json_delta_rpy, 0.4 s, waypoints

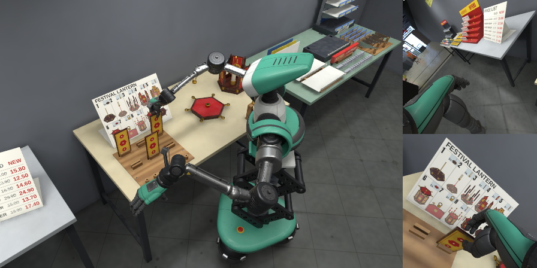R 642 -127 171, 4 -4 -100, 74 -67 5, 21, tips 15 29 124, 24 65 125, 6 64 125, -10 40 66, -22 39 60. L 494 553 330, 1 0 -100, -89 -45 -1, 96, tips 15 12 123, 21 -106 124, 4 -106 125, -13 -107 122, -28 -104 102. Base. Camera 253 1182 1323, 7 -72 -69, -99 -12 3

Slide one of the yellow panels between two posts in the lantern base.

{"right": {"position": {"x": 0.6, "y": 0.1, "z": -6.4}, "rotation": {"roll": 0.0, "pitch": -0.1, "yaw": 0.0}, "grip": 0.18, "thumb": {"thumb_x": 0.0, "thumb_y": 3.0, "thumb_z": 0.0}, "index": {"index_x": 0.0, "index_y": -2.0, "index_z": 0.0}, "middle": {"middle_x": 1.0, "middle_y": -3.0, "middle_z": 0.0}, "ring": {"ring_x": 0.0, "ring_y": 0.1, "ring_z": 0.1}, "little": {"little_x": 0.7, "little_y": -0.2, "little_z": -0.5}}, "left": {"position": {"x": -0.3, "y": -0.1, "z": 0.3}}, "base": {"forward": 0.2, "left": 0.2, "turn_left": 0.0}}
